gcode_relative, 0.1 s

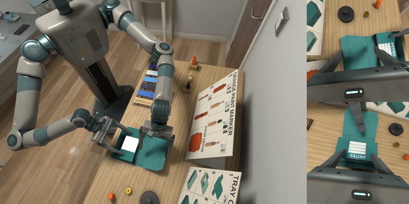R 615 -199 51, 55 29 -78, 48 -88 1, 108. L 766 -121 71, 14 -41 -90, -87 -49 8, 128. Base. Camera 975 -212 867, -44 30 -84, 69 72 -10

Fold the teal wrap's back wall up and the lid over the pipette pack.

T1 G91 G1 X0.0 Y0.0 Z0.0 A0.0 B0.0 C0.0 S107.8
T2 G91 G1 X-10.0 Y-3.8 Z10.3 A0.6 B-1.0 C-0.1 S128.0
